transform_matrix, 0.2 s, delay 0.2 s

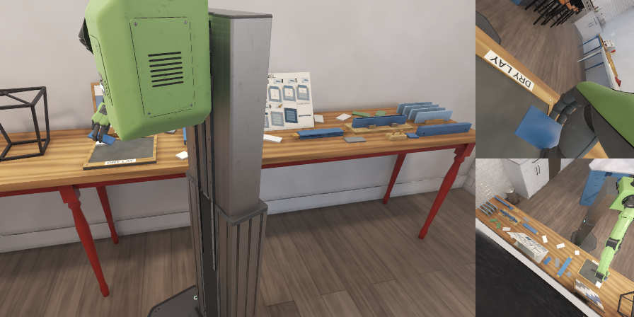R 84 -673 91, 27 -28 -92, 63 77 -5, 45, tips 15 16 124, 24 76 125, 7 77 125, -10 42 56. Base. Camera 213 543 628, -49 -71 -51, -83 56 2
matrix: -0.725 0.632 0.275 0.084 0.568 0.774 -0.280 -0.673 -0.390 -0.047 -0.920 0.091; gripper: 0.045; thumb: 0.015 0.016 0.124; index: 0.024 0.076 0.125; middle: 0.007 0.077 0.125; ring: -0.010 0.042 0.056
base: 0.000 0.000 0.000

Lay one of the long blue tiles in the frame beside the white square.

matrix: -0.724 0.632 0.278 0.081 0.568 0.774 -0.280 -0.673 -0.393 -0.045 -0.919 0.092; gripper: 0.031; thumb: 0.015 0.030 0.122; index: 0.023 0.069 0.124; middle: 0.006 0.070 0.124
base: 0.001 0.000 0.011
